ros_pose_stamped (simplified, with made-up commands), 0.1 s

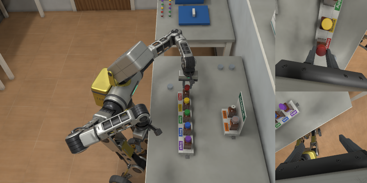R 281 -290 326, 0 0 -100, 0 -100 0, 110. L 352 238 149, 0 0 -100, -96 -26 0, 31. Base. Camera 588 -893 1469, -30 58 -76, 92 37 -8
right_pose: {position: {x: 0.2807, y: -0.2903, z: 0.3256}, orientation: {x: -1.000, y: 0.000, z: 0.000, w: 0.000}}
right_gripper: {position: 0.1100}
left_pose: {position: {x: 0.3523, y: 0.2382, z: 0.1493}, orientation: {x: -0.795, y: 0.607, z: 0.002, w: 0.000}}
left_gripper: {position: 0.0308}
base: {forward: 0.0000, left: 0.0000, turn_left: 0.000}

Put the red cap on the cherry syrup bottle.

left_pose: {position: {x: 0.3513, y: 0.2409, z: 0.1466}, orientation: {x: -0.795, y: 0.607, z: 0.002, w: 0.000}}
left_gripper: {position: 0.0208}
